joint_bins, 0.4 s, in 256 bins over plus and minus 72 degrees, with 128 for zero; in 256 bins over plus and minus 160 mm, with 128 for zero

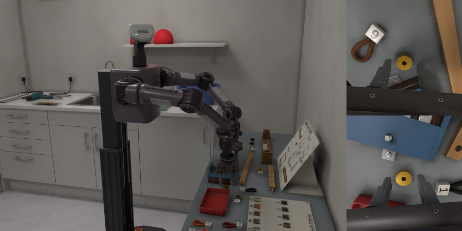R joints 88 7 -129 72 -52 10 -131, 512 -55 33, 0 0 -100, 94 35 0, 44. L joints 84 37 -118 80 -57 0 15, 511 237 35, 0 0 -100, 87 -49 0, 44. Torso joints 760. Base. Camera 662 -1529 768, -26 93 -25, 96 27 -2

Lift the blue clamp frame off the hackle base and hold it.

141 135 137 145 118 127 141 103 143 140 124 144 126 135 91 33 127 128 128 128
